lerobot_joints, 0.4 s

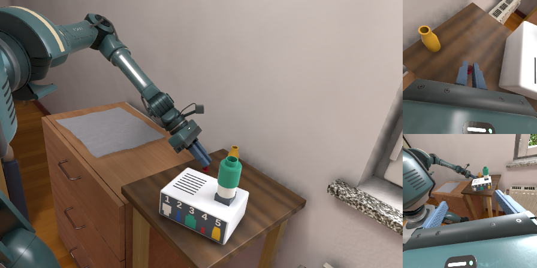R joints -4 41 32 122 -52 90 -46, 314 -248 1056, 12 98 -17, 99 -13 -5, 110. L joints 65 95 -99 117 -149 17 53, 432 418 832, 73 -13 -68, -18 -98 0, 12. Torso joints 357. Base. Camera 497 -346 1312, -10 88 -46, 98 17 11
{"right_j1.pos": -3.6, "right_j2.pos": 41.5, "right_j3.pos": 31.9, "right_j4.pos": 122.5, "right_j5.pos": -51.6, "right_j6.pos": 90.2, "right_j7.pos": -45.9, "right_grip.pos": 100, "left_j1.pos": 65.1, "left_j2.pos": 94.6, "left_j3.pos": -99.3, "left_j4.pos": 116.8, "left_j5.pos": -148.9, "left_j6.pos": 17.3, "left_j7.pos": 53.3, "left_grip.pos": 11, "t1.pos": 357.1, "forward.pos": 0.0, "left.pos": 0.0, "turn_left.pos": 0.0}

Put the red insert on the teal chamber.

{"right_j1.pos": -3.6, "right_j2.pos": 41.5, "right_j3.pos": 31.9, "right_j4.pos": 122.5, "right_j5.pos": -51.6, "right_j6.pos": 90.2, "right_j7.pos": -45.9, "right_grip.pos": 100, "left_j1.pos": 69.8, "left_j2.pos": 93.1, "left_j3.pos": -85.7, "left_j4.pos": 127.3, "left_j5.pos": -130.6, "left_j6.pos": 36.9, "left_j7.pos": 43.6, "left_grip.pos": 8, "t1.pos": 357.0, "forward.pos": 0.0, "left.pos": -0.2, "turn_left.pos": 0.0}
